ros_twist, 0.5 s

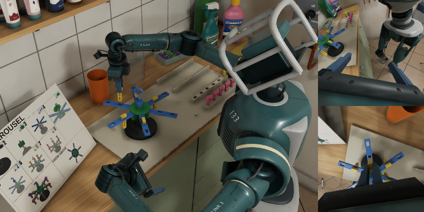R 576 -203 208, 0 -2 -100, 3 -100 2, 11. L 348 174 184, -37 -71 -59, -65 66 -38, 110. Base. Camera 138 927 1091, 19 -75 -63, -97 -24 0

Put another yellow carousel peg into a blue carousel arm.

right_twist: {linear: {x: 0.005, y: 0.017, z: -0.013}, angular: {x: 0.00, y: 0.00, z: -0.04}}
right_gripper: {position: 0.000}
left_twist: {linear: {x: 0.000, y: 0.000, z: 0.000}, angular: {x: 0.00, y: 0.00, z: 0.00}}
left_gripper: {position: 0.110}
cmd_vel: {linear: {x: 0.000, y: 0.000}, angular: {z: 0.000}}
